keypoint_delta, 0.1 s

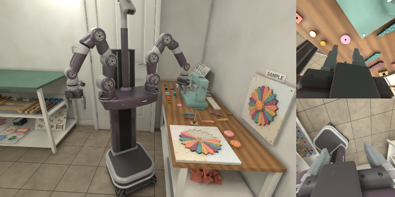R -449 448 901, 0 100 -1, -99 0 10, 94. L 307 451 1260, -1 100 -2, 65 -1 -76, 40. Base. Camera 576, 1 38 92, 100 -3 0

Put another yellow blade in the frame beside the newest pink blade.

R500500500500500500500500500 L506500562508502513493500497 B500500500
